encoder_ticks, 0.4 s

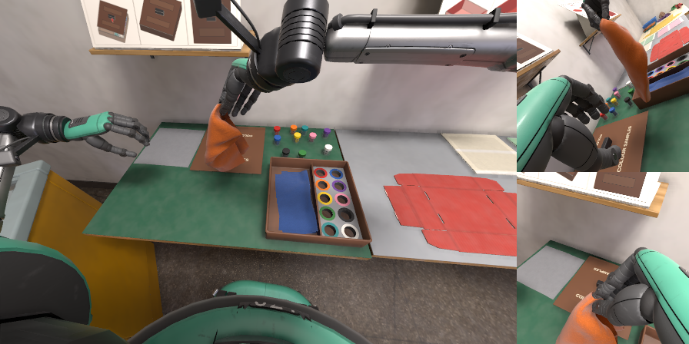R joints 111 27 -93 114 62 -53 102, 450 136 356, -2 56 -83, 98 17 9, 0, tips 13 41 125, 20 50 126, 3 49 125, -12 47 121, -28 49 110. L joints 4 49 28 90 117 -92 -70, 416 389 239, 22 -52 -83, -34 75 -56, 45, tips 15 -17 124, 21 -77 126, 4 -77 126, -13 -77 122, -28 -79 110. Torso joints 272. Base. Head 8 46. Camera 121 11 560, 61 10 -78, 14 -99 -1
3308,2356,992,3340,2756,1447,3203,0,13,41,125,20,50,126,3,49,125,-12,47,121,-28,49,110,2093,2607,2370,3073,3378,999,1256,45,15,-17,124,21,-77,126,4,-77,126,-13,-77,122,-28,-79,110,272,0,0,2048,2139,2572

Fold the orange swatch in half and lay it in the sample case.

3317,2356,1003,3337,2776,1438,3193,0,17,63,117,19,37,120,4,45,123,-12,47,121,-28,49,110,2091,2606,2372,3074,3379,999,1255,45,15,-18,124,21,-77,126,4,-77,126,-13,-77,122,-28,-79,110,272,-1,0,2048,2140,2571
